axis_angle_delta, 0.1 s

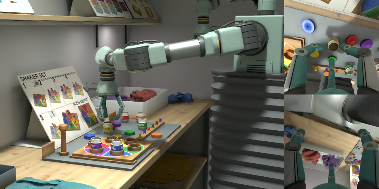R 408 -326 306, 0 0 -100, 0 100 0, 142, tips 0 -82 147, 71 41 147, -71 41 147. L 574 271 81, -1 0 -100, 80 -61 0, 51, tips 0 34 146, 29 -17 146, -29 -17 146. Base. Camera -368 1642 447, 49 -86 -16, -87 -50 0

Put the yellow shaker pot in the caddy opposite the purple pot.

right position: 0.0 0.0 0.0; rotation: -0.16 0.99 0.00 0.1
left position: 0.5 -0.5 -0.1; rotation: -0.20 -0.98 -0.06 0.3; gripper: 5.2; thumb: 0.0 -0.1 0.0; index: 0.0 0.1 0.0; middle: 0.0 0.1 0.0
base: 0.0 0.0 0.0
